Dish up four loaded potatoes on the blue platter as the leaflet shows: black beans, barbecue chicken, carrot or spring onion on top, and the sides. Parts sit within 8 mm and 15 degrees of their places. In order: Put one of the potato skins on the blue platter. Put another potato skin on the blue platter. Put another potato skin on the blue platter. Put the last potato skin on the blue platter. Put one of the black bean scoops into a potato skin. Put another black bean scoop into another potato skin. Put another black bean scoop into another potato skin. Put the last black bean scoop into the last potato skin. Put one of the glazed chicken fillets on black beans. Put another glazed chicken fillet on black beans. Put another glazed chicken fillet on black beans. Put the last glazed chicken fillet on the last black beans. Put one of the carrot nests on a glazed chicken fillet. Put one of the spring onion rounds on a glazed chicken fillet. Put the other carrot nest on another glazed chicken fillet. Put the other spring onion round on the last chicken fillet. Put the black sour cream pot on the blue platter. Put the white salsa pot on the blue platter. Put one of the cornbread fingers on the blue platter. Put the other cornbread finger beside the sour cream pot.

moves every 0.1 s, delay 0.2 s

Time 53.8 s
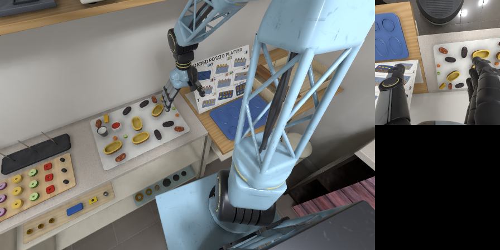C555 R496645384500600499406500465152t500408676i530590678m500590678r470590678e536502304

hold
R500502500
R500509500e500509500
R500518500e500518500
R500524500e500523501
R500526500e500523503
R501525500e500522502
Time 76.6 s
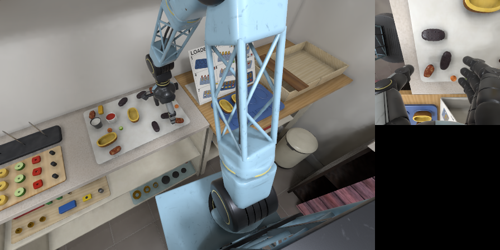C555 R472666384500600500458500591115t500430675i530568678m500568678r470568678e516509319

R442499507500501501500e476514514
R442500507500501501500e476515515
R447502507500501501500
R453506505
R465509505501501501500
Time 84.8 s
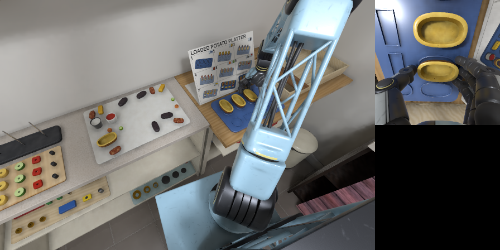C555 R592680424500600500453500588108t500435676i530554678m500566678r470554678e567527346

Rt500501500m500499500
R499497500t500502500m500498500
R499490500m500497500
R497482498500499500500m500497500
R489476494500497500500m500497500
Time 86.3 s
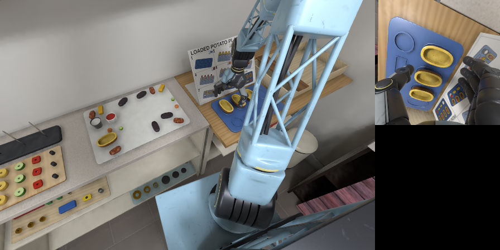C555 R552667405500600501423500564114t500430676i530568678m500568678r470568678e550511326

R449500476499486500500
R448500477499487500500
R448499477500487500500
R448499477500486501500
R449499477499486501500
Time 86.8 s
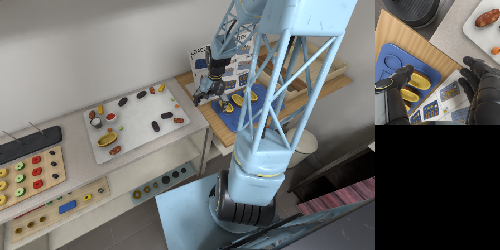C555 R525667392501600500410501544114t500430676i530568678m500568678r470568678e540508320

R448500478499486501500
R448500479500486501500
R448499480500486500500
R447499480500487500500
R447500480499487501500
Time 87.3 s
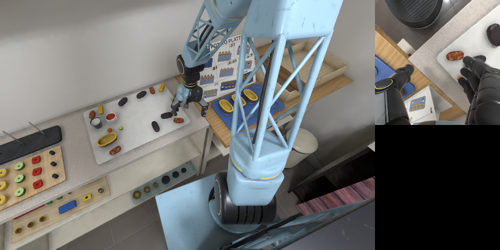C555 R498667381501600501402501519114t500430676i530568678m500568678r470568678e532506317

R447500480499486501500
R447499481500486501500
R446499482500486501500
R446499483500486501500
R447499483500486501500
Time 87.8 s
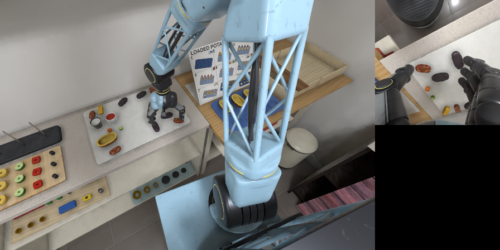C555 R473666372500600500400500497114t500430676i530568678m500568678r470568678e525507317

R446500483500487500500
R446499483500487500500
R446500483499486501500
R447499483499486501500
R446499484500486501500
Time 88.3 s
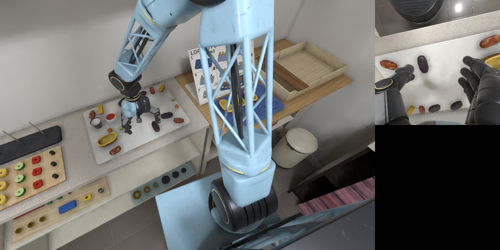C555 R442666362501600500405501470114t500430676i530568678m500568678r470568678e511512323

R446499483500486501500
R446501483500486501500
R449503484500487500500
R454505486500489500500
R464507489500491501500
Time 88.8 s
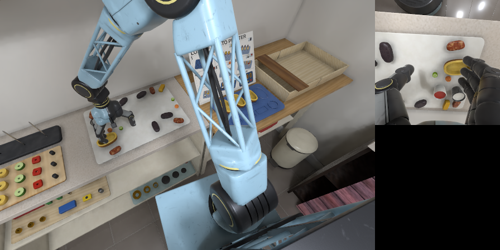C555 R417666354500600500414500449114t500430676i530568678m500568678r470568678e500517327

R477510493500494501500
R487510496500496501500
R494506498
hold
hold
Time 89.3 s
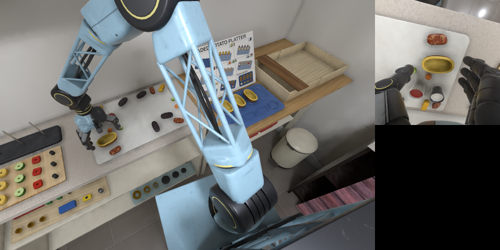C555 R403670350500600500421500439114t500430676i530568678m500568678r470568678e489525331

hold
hold
R501506501t500503500i500499500m500498500r500498500
R501513501501501500500t500504500i500500499m500499500r500499500e496506506
R501519501t500507500i500498500m500498500r500498500e493509508
R501520500t500502500m500497500r500498500e492509507
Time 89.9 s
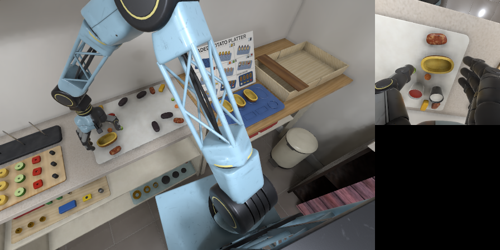C555 R403671350500600500421500439114t500431676i530568678m500568678r470568678e488525332

R501517500t500504500i500495500m500494500r500494500e492507505
R500511500t500506500i500492500m500491500r500492500e495505503
R500505500t500508500i500490500m500490500r500489500e498502501
Rt500508500i500489500m500489500r500489500e499501500
Rt500502500i500490500m500501500r500495500
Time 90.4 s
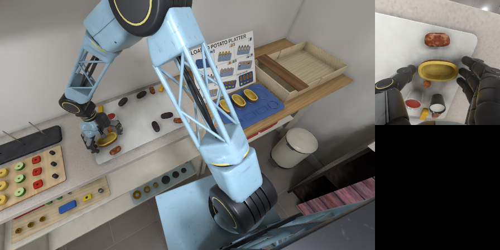C555 R403680350500600500420500440102t500437676i530563678m500562678r470562678e485529335

Rt500494500i500495500r500495500
Rt500497500i500501500m500499500r500499500
Rt500501500i500501500m500496500r500498500
Rt500508500i500497500m500493500r500496500
Rt500510500i500495500m500493500r500495500
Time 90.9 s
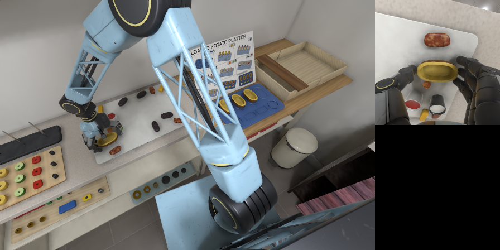C555 R403680350500600501420500440099t500437676i530552678m500559678r470552678e485529335

R501498500
R501491500t500508500i500496500m500491500r500496500
R502482500t500508500i500496500m500490500r500497500
R508473502500502500500r500497500
R518469506500504500500t500508500m500489500
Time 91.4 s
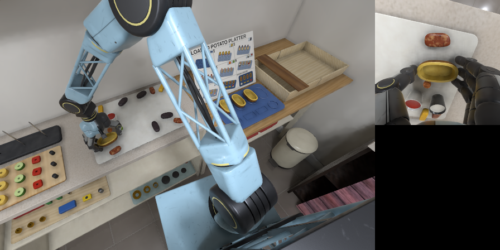C555 R403679350500600500420500440093t500441676i530548678m500558678r470547678e485528335

R534473511499508500500
R547481516499511500500
R554490518499513500500
R556496518500513500500
R557499519500513499500
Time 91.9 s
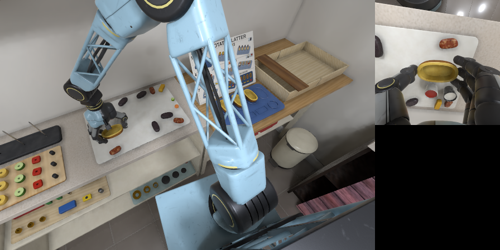C555 R419666355499600500413500450093t500441676i530545678m500558678r470545678e502517327

R557500519500513499500
R556500519500513499500
R556500518500513499500
R557500518500513499500
R557500518500513500500
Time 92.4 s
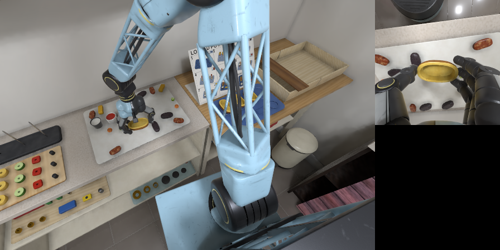C555 R445665364499600500405500470093t500441676i530545678m500558678r470545678e514511323

R556500519500513500500
R556500519500513499500
R556501519499513499500
R556500520500513499500
R556500520500513499500
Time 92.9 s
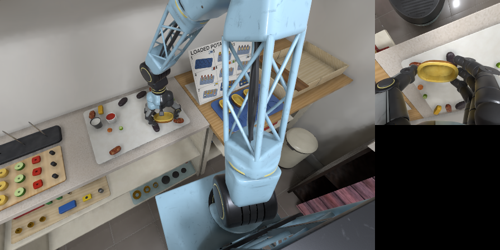C555 R477666374500600500400500495093t500441676i530545678m500558678r470545678e528507318

R555500520500513500500
R555500521500513500500
R555500522500513499500
R555500522500513499500
R554500523500513499500
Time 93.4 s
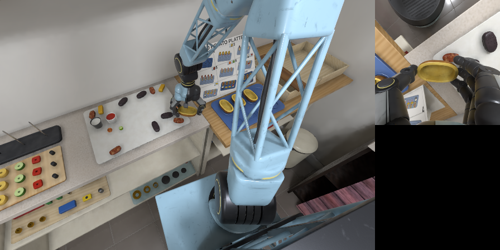C555 R506666385499600500402499519093t500441676i530545678m500558678r470545678e537507318

R554500523501513499500
R554500524501513499500
R554500524500513499500
R554499525500513500500
R554500525500513500500
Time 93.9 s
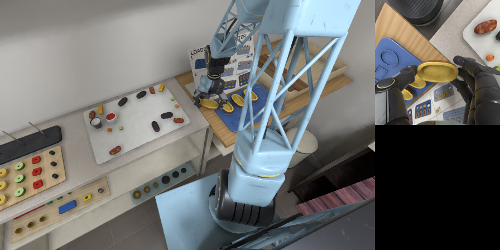C555 R531666396500600500408500539093t500441676i530545678m500558678r470545678e544508321

R553500525501513499500
R553500526500513499500
R553500526500513499500
R553500526501513499500
R553500525501513499500
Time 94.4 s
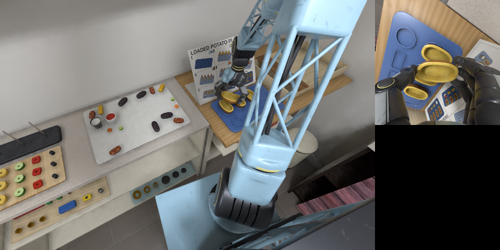C555 R559666409499600500420500560093t500441676i530545678m500558678r470545678e554513329

R552499525501513500500
R553500525500513500500
R553501526500513500500e524518518
R552502526501512499500
R547503522501511499500
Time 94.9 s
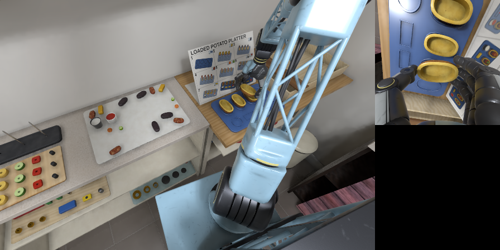C555 R587666422499600500436500577093t500441676i530545678m500558678r470545678e564520338

R538505518501509499500
R526507513501507499500
R517509508500504499500
R508506504500502500500
hold
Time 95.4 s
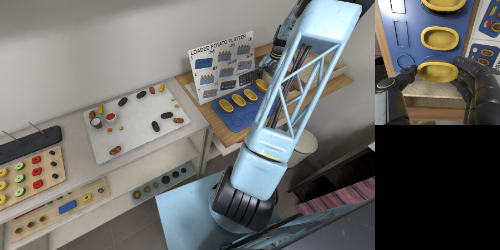C555 R609669433500600500451500587093t500441676i530545678m500558678r470545678e574530346

hold
hold
hold
hold
hold
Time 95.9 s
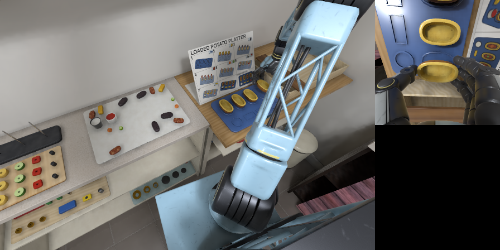C555 R611670434500600500453500588093t500441676i530545678m500558678r470545678e575531348

R499505500500499500500
R498511500
R498517500500498500500
R498519500
R499516499
R500510500t500506500m500492500
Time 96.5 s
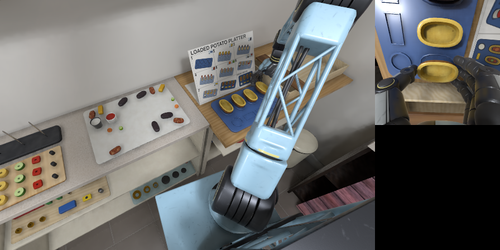C555 R610675434500600500451500587093t500441676i530545678m500558678r470545678e576533350

R500505500t500502500m500497500
R500503500t500499500m500501500r500501500
Ri500501500
Rt500499500i500502500m500501500r500502500
Rt500499500r500502500
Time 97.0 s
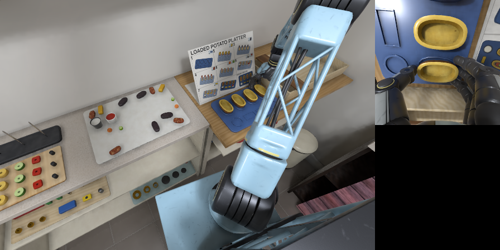C555 R610680434500600500451500587096t500440676i530546678m500560678r470546678e577535352

Rt500496500i500504500m500503500r500504500
Rt500492500i500509500m500507500r500509500
Rt500490500i500515500m500509500r500514500
Rt500494500i500515500m500506500r500514500
Rt500498500i500510500m500501500
Rt500501500m500498500
R500496500t500502500m500497500
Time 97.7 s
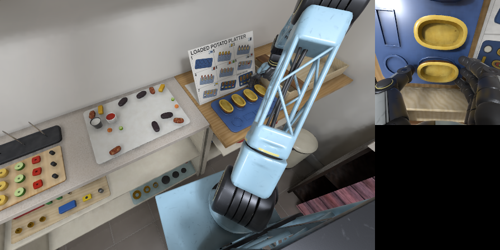C555 R610680434500600500451500587113t500432676i530562678m500568678r470561678e577535352

R500489500m500497500
R497481498
R492474495
R481474490
R467482484
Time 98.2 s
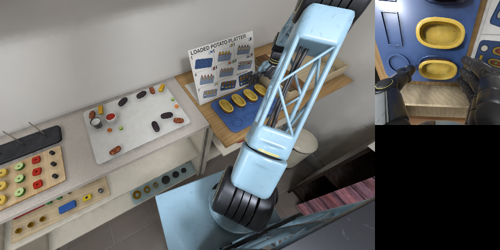C555 R609674433500600500451500587108t500434676i530564678m500565678r470563678e574531348

R457492479
R453498477
R455499477
R457500478
R462500481
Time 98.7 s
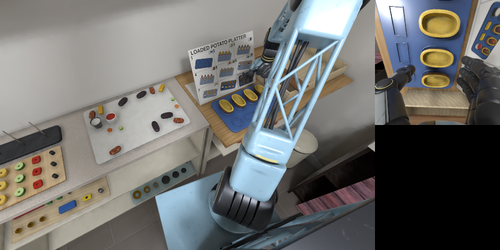C555 R593668425500600500451500587108t500434676i530564678m500564678r470563678e566523341

R469500484
R479500489
R490500495
hold
hold
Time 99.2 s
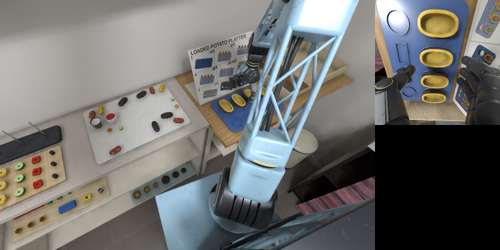C555 R575668416500600500451500587108t500434676i530564678m500564678r470563678e557517335

hold
Rt500499500i500503500m500501500r500503500
Rt500493501i500516499m500507501r500516499
Rt500487503i500533495m500516502r500533495
Rt500479501i500543488m500521501r500543488
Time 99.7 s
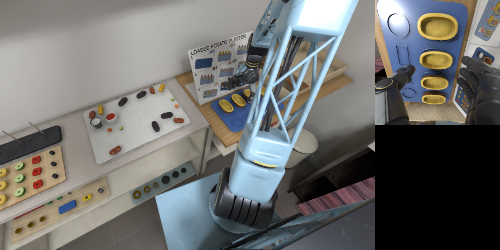C555 R575668416500600500451500587111t500432676i530568678m500566678r470568678e557517335

Rt500480499i500539484m500517499r500539484
Rt500487498i500526485m500510498r500527485
Rt500493498
Ri500508494
Ri500504497r500504497
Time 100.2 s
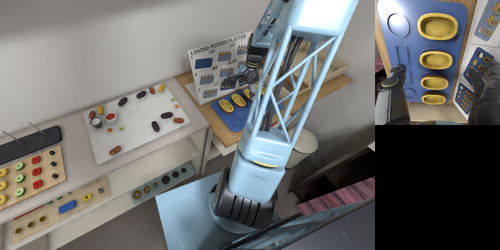C555 R575668416500600500451500587152t500409677i530617662m500589678r470617662e557517335

R497500498500498500500t500502500i500504497m500496500r500505497
R493500495500496500500t500506500m500493500
R488499491500495500500t500509500m500490500
R483499488500493500500t500511499m500490500
R478500485500491500500t500510499m500490500
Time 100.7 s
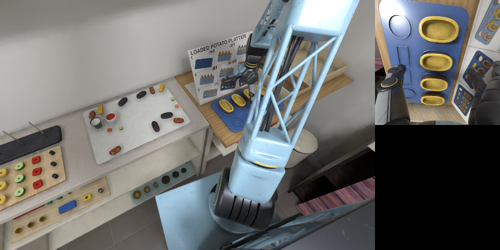C555 R573668415500600500448500585149t500412677i530624657m500584678r470625657e556517334

R474500483500489500500t500508500m500490500
R470499482500488500500t500507500m500489500
R466499481500486500500t500507500m500489500
R464499481500485500500t500507500m500488500
R463499481500485500500t500507500m500488500
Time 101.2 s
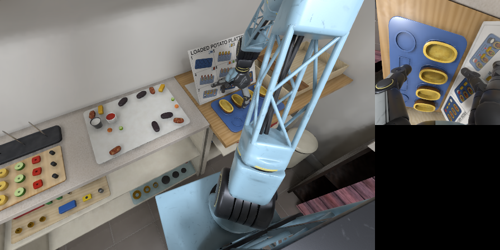C555 R558667406500600500431500572117t500426676i530624657m500566678r470625657e551512327

R462499482499486500500t500508500m500488500
R462500483499486500500t500508499m500489500
R462500485500485500500t500509499m500489496
R462499485500485500500t500509500m500488491
R461499485499485500500t500510500m500488486
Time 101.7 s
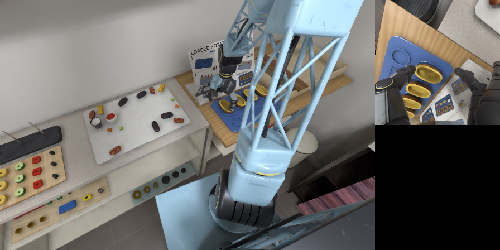C555 R540667397501600500416500554092t500435676i530624657m500550678r470625657e546509323

R461499486499486501500t500510500m500490486
R461499486500486501500t500510500m500496493
R461499486500486501500t500510496m500497496
R461499487500485500500t500510490
R461500488499485500500t500511486
